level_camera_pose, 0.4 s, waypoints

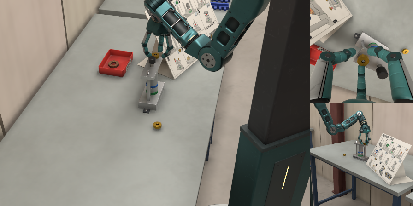R 22 905 1465, -1 100 0, -21 0 -98, 39, tips 0 -23 152, 21 12 153, -31 18 155. Base. Camera 1075, 0 62 79, 100 -1 0
R505726616499600500479500402039t500500500i500500500m500500500 B500500500

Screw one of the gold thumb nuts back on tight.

R497727612500600500481500402031t500498500i499500499m510494496 B500500498
